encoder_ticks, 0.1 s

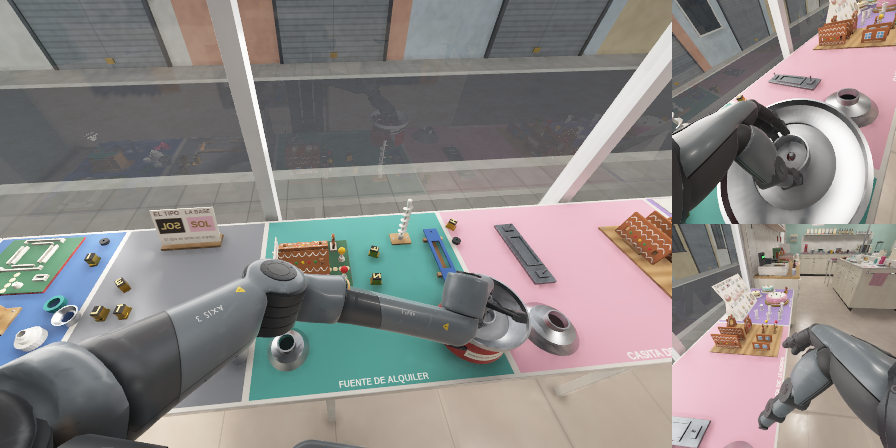R joints -31 52 53 103 -138 67 -104, 398 -680 333, 59 0 -81, 1 -100 0, 96, tips 17 -13 122, 29 106 123, 6 107 125, -18 107 121. L joints 62 -5 -90 65 24 -45 93, 477 -312 108, -11 -31 -95, -93 37 -1, 53, tips 17 -7 124, 26 -77 125, 6 -75 125, -14 -43 56. Torso joints 725. Base. Camera 131 9 730, 69 8 -72, 11 -99 0
1697,2640,2650,3226,472,2806,866,96,17,-13,122,29,106,123,6,107,125,-18,107,121,2751,1997,1024,2787,2321,1536,3107,53,17,-7,124,26,-77,125,6,-75,125,-14,-43,56,725,0,0,2048

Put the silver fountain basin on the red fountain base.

1696,2640,2651,3227,473,2808,865,96,17,-13,122,29,106,124,6,107,125,-18,107,121,2765,1996,994,2778,2328,1555,3136,38,20,-42,118,25,-59,121,6,-58,119,-14,-43,56,723,0,0,2048
